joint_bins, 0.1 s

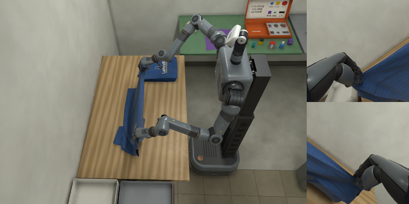R joints 63 78 -94 106 -3 -36 108, 658 -257 275, 38 1 -93, 92 2 38, 0, tips 16 36 124, 24 51 125, 6 51 125, -13 48 121. L joints 10 21 1 105 13 -55 11, 650 336 279, 38 1 -92, -92 -2 -38, 0, tips 16 -38 125, 24 -54 125, 6 -52 127, -13 -48 121. Torso joints 814. Base. Camera 443 1104 1758, 6 -58 -81, -100 -4 -5

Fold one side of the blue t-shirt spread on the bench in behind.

128 128 128 128 128 128 128 0 128 128 128 128 128 128 128 128 128 128 128 128 128 128 128 128 128 128 128 0 128 128 128 128 128 128 128 128 128 128 128 128 128 128 128 128
